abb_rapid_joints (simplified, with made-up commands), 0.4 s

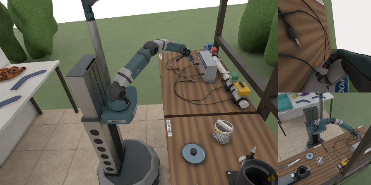R joints -51 57 60 13 -54, 576 606 74, 62 -1 -79, -2 100 -3, 15, tips 15 26 124, 16 68 125, 6 44 73. Torso joints 547. Base. Camera 368 -789 839, -17 77 -61, 99 13 -11
MoveAbsJ [-50.9,57.2,59.9,13.2,-53.7], v10, fine, tool0;
g_MoveTo 14.7;
Set_thumb [15.3,25.9,124.0];
Set_index [15.6,67.8,125.2];
Set_middle [5.9,43.6,73.4];
Set_torso [547.1];
Set_base [0.0,0.0,0.0];

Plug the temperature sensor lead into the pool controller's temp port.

MoveAbsJ [-54.5,53.3,69.7,7.6,-54.1], v150, fine, tool0;
g_MoveTo 13.7;
Set_thumb [15.3,26.9,124.0];
Set_index [15.5,66.7,125.2];
Set_middle [5.8,43.2,73.8];
Set_base [-0.1,0.0,0.0];
